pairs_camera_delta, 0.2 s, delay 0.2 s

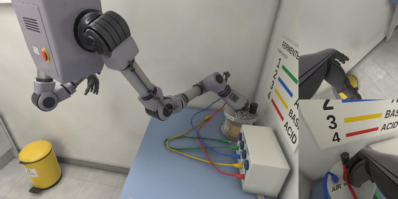R 467 33 1001, 46 43 78, 65 43 -62, 8, tips 15 36 123, 22 59 126, 5 58 125, -12 43 56, -28 41 51. L -360 -42 1212, -29 95 15, -22 8 -97, 96, tips 15 12 123, 26 -105 124, 5 -106 125, -16 -106 122, -40 -102 103. Base. Camera 713, -4 -86 -50

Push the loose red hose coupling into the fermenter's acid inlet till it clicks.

R: position x=+0 y=-2 z=+0 rotation rx=-2.8 ry=-1.2 rz=+2.2 grip=+9 thumb thumb_x=+1 thumb_y=-6 thumb_z=+1 index index_x=+0 index_y=+5 index_z=-1 middle middle_x=+0 middle_y=+7 middle_z=+0 ring ring_x=+0 ring_y=-1 ring_z=+8 little little_x=+1 little_y=-3 little_z=+7 | L: position x=-1 y=+0 z=+0 | base forward=+0 left=+0 turn_left=+0.0
